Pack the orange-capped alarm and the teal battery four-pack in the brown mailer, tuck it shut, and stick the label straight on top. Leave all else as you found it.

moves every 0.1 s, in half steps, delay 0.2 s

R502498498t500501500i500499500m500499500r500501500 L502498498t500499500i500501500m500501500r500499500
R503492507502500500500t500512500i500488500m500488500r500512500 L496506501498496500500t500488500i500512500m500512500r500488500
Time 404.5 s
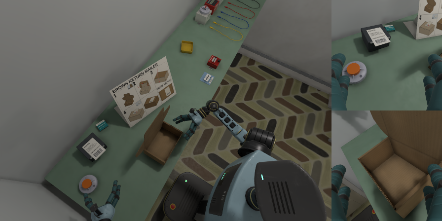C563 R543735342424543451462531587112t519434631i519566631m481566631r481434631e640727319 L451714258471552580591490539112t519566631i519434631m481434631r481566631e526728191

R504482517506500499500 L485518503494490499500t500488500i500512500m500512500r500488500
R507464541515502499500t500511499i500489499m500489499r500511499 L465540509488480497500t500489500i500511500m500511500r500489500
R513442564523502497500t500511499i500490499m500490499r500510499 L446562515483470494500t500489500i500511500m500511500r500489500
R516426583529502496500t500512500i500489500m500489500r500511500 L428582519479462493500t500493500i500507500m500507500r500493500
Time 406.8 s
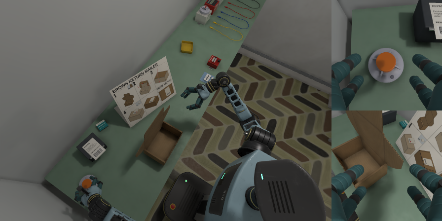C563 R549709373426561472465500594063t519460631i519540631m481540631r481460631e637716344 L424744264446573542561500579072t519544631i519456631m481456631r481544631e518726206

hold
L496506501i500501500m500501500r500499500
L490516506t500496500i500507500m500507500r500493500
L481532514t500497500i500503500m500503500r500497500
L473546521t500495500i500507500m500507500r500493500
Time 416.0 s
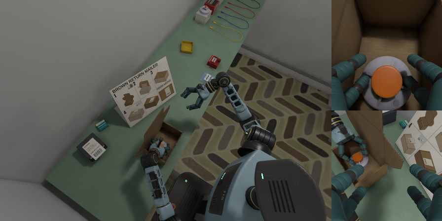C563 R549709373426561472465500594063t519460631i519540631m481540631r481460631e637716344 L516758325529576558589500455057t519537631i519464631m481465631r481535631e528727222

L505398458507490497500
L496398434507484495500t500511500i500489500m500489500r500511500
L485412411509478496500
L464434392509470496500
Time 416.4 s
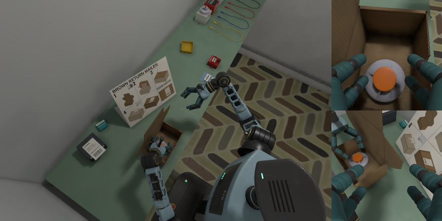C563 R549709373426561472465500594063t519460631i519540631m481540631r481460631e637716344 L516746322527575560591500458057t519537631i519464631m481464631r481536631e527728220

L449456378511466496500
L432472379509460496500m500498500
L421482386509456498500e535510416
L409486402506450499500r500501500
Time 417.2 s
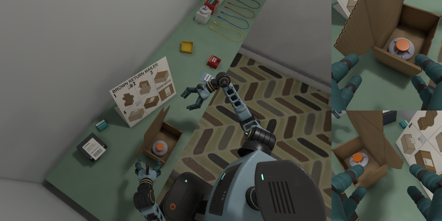C563 R549709373426561472465500594063t519460631i519540631m481540631r481460631e637716344 L497730290501568574600500499079t519547631i519453631m481453631r481547631e535732196

L381492435502436500500
L376490438502438502500
L369488443502438502500
L365488446500440502500
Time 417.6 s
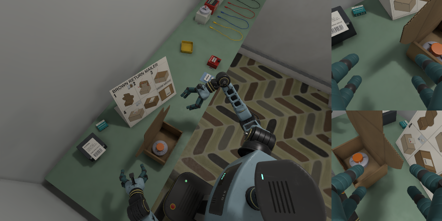C563 R549709373426561472465500594063t519460631i519540631m481540631r481460631e637716344 L478729280476566571594499533079t519547631i519453631m481453631r481547631e537732194

L362486447500442502500
L360484447500442502500
L360484447500442502500
L360482447500442502500
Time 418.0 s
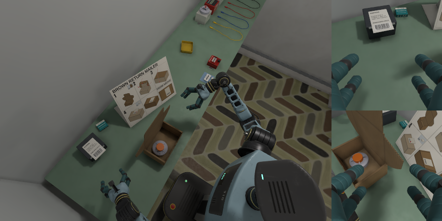C563 R549709373426561472465500594063t519460631i519540631m481540631r481460631e637716344 L458727272456566561581499559079t519547631i519453631m481453631r481547631e532731198

L366484450500444502500
L383486456500452502500
L411490466500462502500
L442492475500476502500
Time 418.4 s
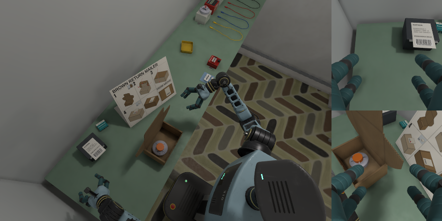C563 R549709373426561472465500594063t519460631i519540631m481540631r481460631e637716344 L432725262438566542555499583079t519547631i519453631m481453631r481547631e523728206

L470494485500486502500
hold
hold
L500500498
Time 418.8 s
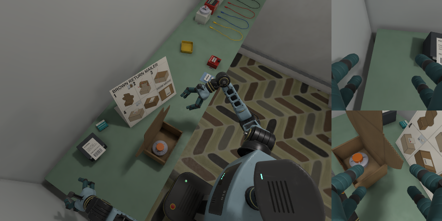C563 R549709373426561472465500594063t519460631i519540631m481540631r481460631e637716344 L420723258431566531541500591079t519547631i519453631m481453631r481547631e517725210

hold
B500500499
B504497491
B511491476
B519484458
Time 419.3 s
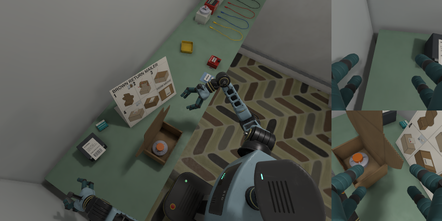C563 R549709373426561472465500594063t519460631i519540631m481540631r481460631e637716344 L419723258431566530540500592079t519547631i519453631m481453631r481547631e517725210

B524479444
B528475435
B530473431
R505498497500500500500 B530474432
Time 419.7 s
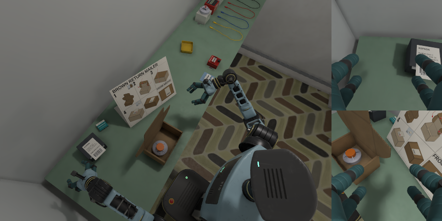C563 R559708385424561480475499597063t519460631i519540631m481540631r481460631e645716348 L419724284434566537549500587079t519547631i519453631m481453631r481547631e511725227

B526477438
B521481449
B515487464
B508494482
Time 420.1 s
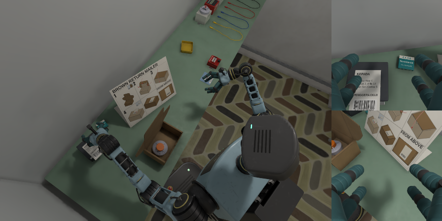C563 R583709406421561495494500600063t519460631i519540631m481540631r481460631e660716352 L426723334442566549565500576079t519547631i519453631m481453631r481547631e505725259

hold
hold
hold
hold
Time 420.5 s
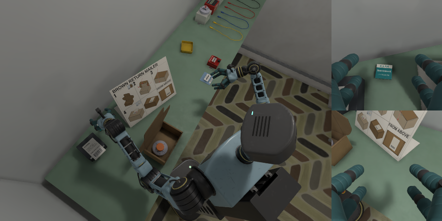C563 R592709411421561500500500600063t519460631i519540631m481540631r481460631e665716352 L431723350446566552570500572079t519547631i519453631m481453631r481547631e504725270

hold
Le486496489
Le458488460
Le427472431
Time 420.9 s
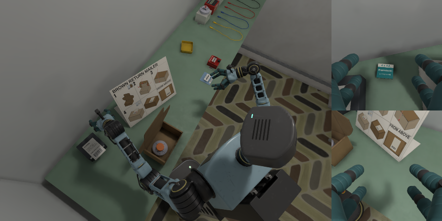C563 R592709411421561500500500600063t519460631i519540631m481540631r481460631e665716353 L430723349446566553570500572079t519547631i519453631m481453631r481547631e504725270

Le410456417
R499498496 L499500496e404438415
Le407424422
Le411414429
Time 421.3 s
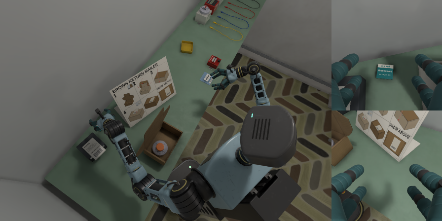C563 R592709411421561500500500600063t519460631i519540631m481540631r481460631e665716353 L430723349445565552569501572079t519547631i519453631m481453631r481547631e495722261

Le419406441
Le429402452
Le439402462
Le449404472
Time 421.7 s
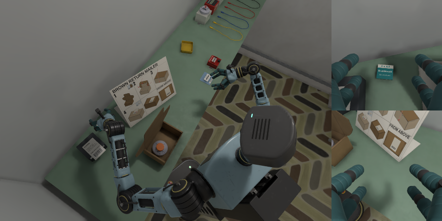C563 R592709411421561500500500600063t519460631i519540631m481540631r481460631e665716353 L430723350445565552569501572079t519547631i519453631m481453631r481547631e481709250

Le457408480
L499500494e466414488
Le477436493
hold
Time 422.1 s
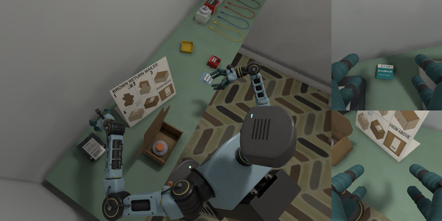C563 R592709411421561500500500600063t519460631i519540631m481540631r481460631e665716353 L430723349445565553570501572079t519547631i519453631m481453631r481547631e472693245

hold
hold
hold
L498514502t500499500i500501500m500501500r500499500
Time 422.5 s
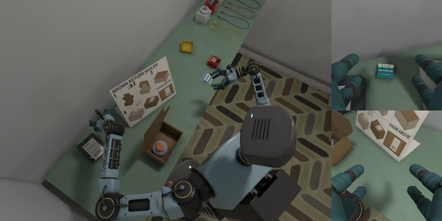C563 R592709411421561500500500600063t519460631i519540631m481540631r481460631e665716353 L430723349446565553570500572079t519547631i519453631m481453631r481547631e469685244

L495532505t500497500i500506500m500505500r500496500
L487564512500498500500t500501500i500501500m500501500r500501500
L480590518t500500499r500500499
L476612523500496500500t500501500r500501500
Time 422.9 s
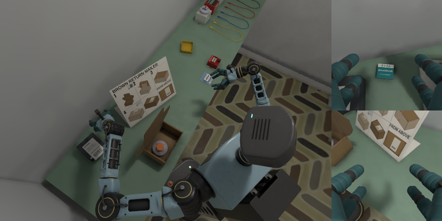C563 R592709411421562500500500600063t519460631i519540631m481540631r481460631e665716353 L430725349446566553570500572076t519546631i519454631m481454631r481546631e469686244

L474622525t500499500e517548551
L474622525e521546556
L474614523500498500500e522542558
L475598519e524538557
